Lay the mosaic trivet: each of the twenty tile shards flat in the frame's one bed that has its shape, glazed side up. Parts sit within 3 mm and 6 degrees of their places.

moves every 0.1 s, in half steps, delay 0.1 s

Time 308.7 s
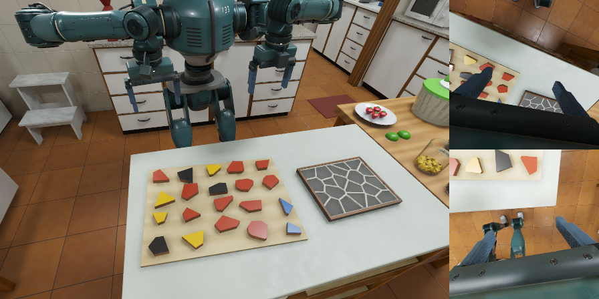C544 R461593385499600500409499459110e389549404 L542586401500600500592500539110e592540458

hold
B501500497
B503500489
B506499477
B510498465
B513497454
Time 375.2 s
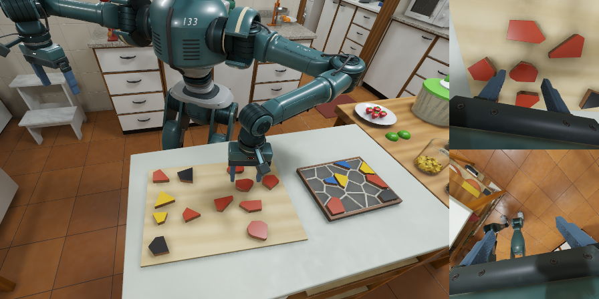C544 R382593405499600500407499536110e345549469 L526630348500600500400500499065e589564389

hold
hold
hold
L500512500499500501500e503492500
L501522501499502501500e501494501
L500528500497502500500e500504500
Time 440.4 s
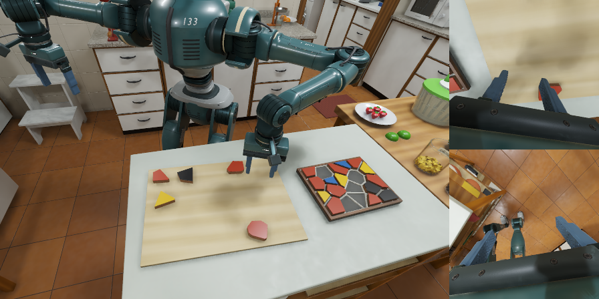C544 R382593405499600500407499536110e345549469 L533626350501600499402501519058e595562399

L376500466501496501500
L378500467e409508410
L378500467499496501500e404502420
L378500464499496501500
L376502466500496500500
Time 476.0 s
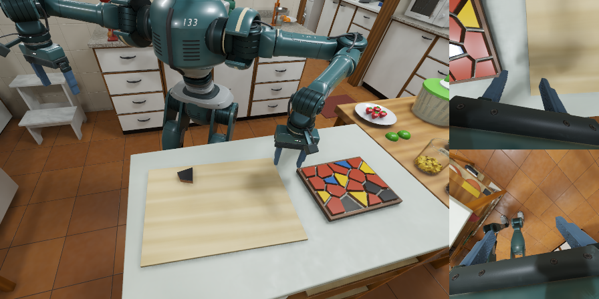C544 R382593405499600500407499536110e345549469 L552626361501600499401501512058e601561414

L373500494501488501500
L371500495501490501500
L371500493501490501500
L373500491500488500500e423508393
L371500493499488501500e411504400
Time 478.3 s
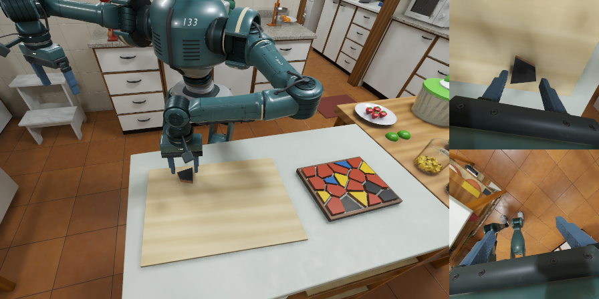C544 R382593405499600500407499536110e345549469 L480634358500600499401500490058e555570365

L500508500500500500497
hold
L500500500500500500497
hold
L500500500500500500497
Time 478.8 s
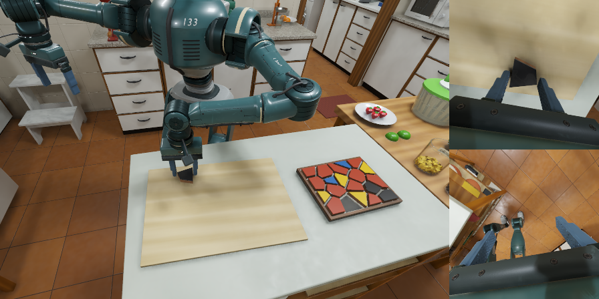C544 R382593405499600500407499536110e345549469 L480636358500600499401500490052e555571365

L500500500
L500500500500500500497
hold
L500498500500500500497
L500488500
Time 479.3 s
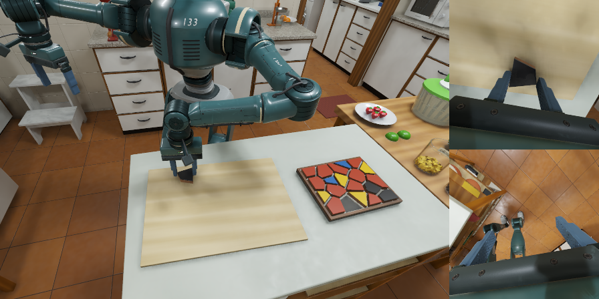C544 R382593405499600500407499536110e345549469 L480636358500600499401500490047e555571365

L503474500
L513462499500504500500
L527454496500510500500
L553456489500518500500
L578466486500526500500
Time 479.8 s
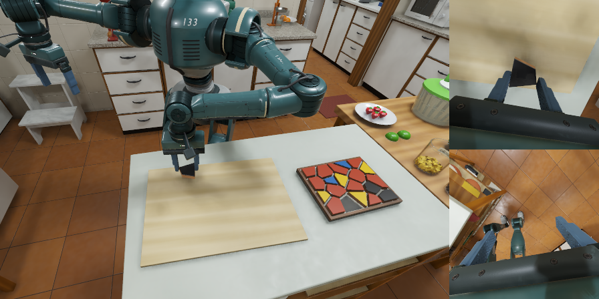C544 R382593405499600500407499536110e345549469 L484628357500600499400500495047e561566367

L602480483500534500500
L616490480500538500500
L624496479501540499500
L625500478501542499500
L625500478500542500500
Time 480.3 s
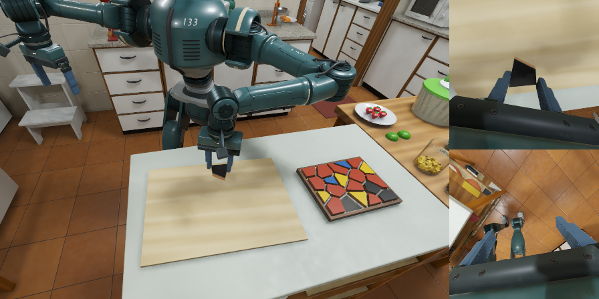C544 R382593405500600500407499536110e345549469 L510624352500600499403500523047e580564380

L625500478500542500500
L625500478500542500500
L625500478500542500500
L624500476500542500500
L624500476500542497500
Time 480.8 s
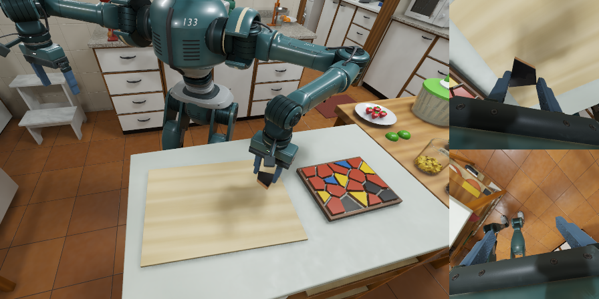C544 R382593405500600500407499536110e345549469 L546624345499600500421500561047e597562404

L625500478499542499500
L624500479500542500500e516500534
L625500478500542500500e511502523
L624502476500542500500e505502511
L625508475499542499500e501500501
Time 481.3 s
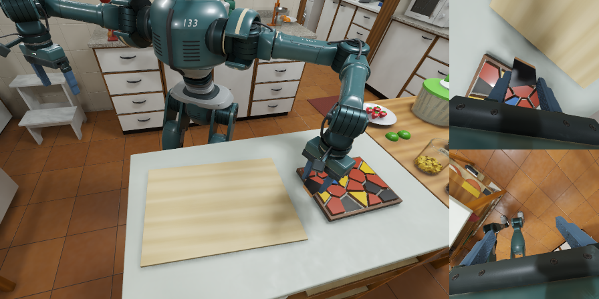C544 R382593405499600500407499536110e345549469 L580624339499600500449499586047e601561412

L619516478499540499500
L590522484499532499500
L555524489499520499500
L524516494499510499500
hold
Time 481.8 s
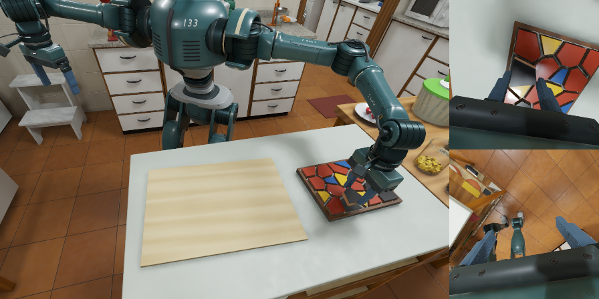C544 R382593405499600500407499536110e345549469 L603629335499600500474500596047e600561410

hold
hold
hold
hold
L500508500
L500516500
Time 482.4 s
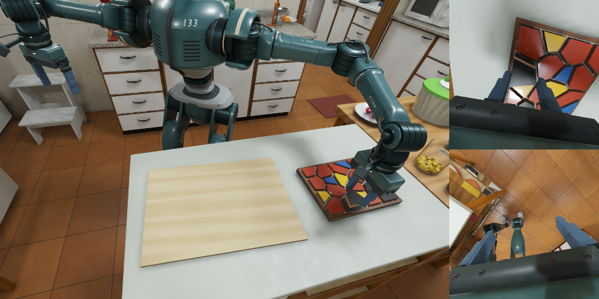C544 R382593405499600500407499536110e345549469 L604629335500600500474500597047e600561410

L499520499
L499518499
L500514500
L501510501
L500506500
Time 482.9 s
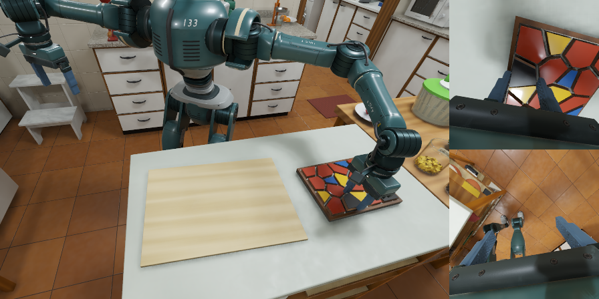C544 R382593405499600500407499536110e345549469 L603633335500600500474500597047e600562409

L500504500500500500506
hold
L500500500
hold
L500498500
L500486500
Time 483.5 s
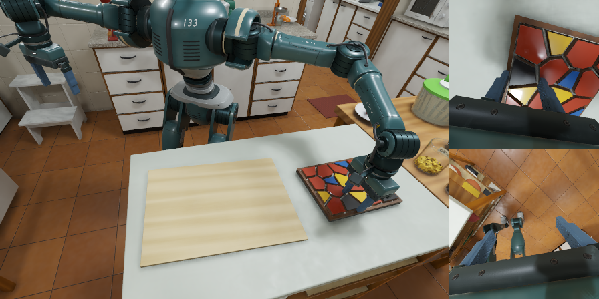C544 R382593405499600500407499536110e345549469 L603634335500600500474500597053e599562409

L500468500
L490438504
L476416506500500500540
L454416513500500500540
L434432521500500500540
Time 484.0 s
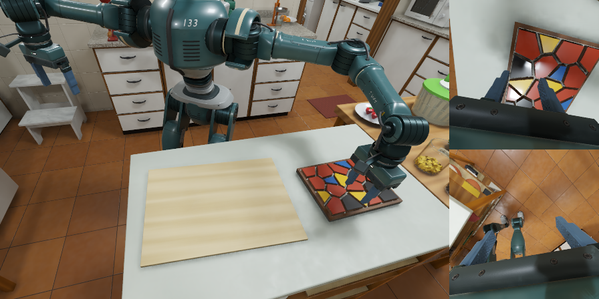C544 R382593405499600500407499536110e345549469 L600620336500600499474501597061e601560412

Re499500501 L414458526501500499540e505504514
L402478530503500500535e504506507
L395492531e501504501
L393500533
L393502533
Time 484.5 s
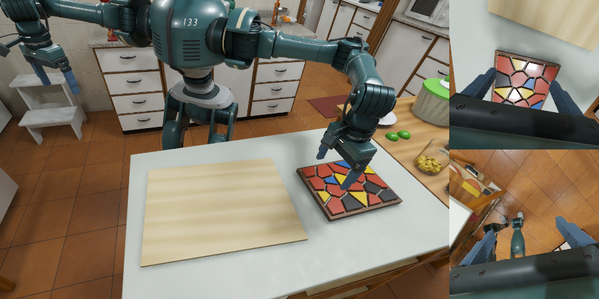C544 R382593405499600500407499536110e345549469 L576612343500600500474501597106e601561414

L399502530
L423502524
L452502516
L477502508
hold
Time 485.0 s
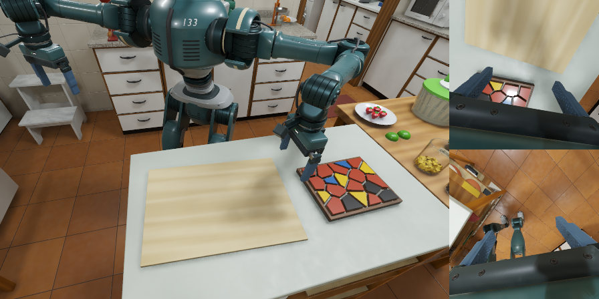C544 R382593405499600500407499536110e345549469 L556612349500600500474500597109e600561411

hold
L500500500500500500500
hold
hold
hold
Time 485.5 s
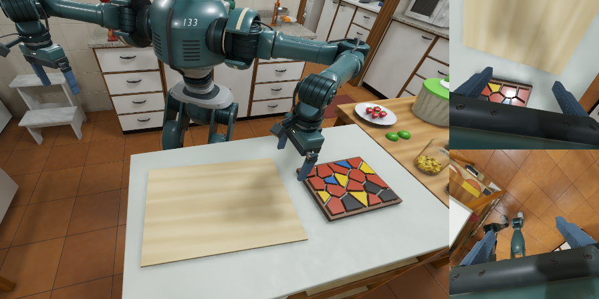C544 R382593405499600500407499536110e345549469 L556612349500600500474500597109e600561411

hold
hold
hold
hold
hold
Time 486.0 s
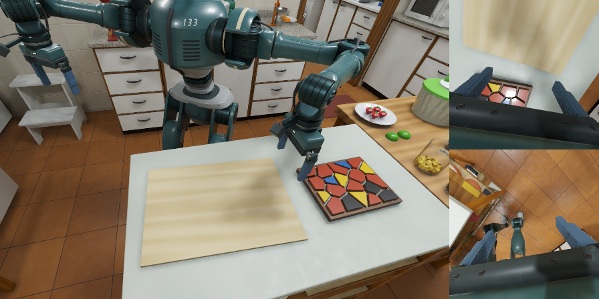C544 R382593405499600500407499536110e345549469 L556612349500600500474500597109e600561411

done
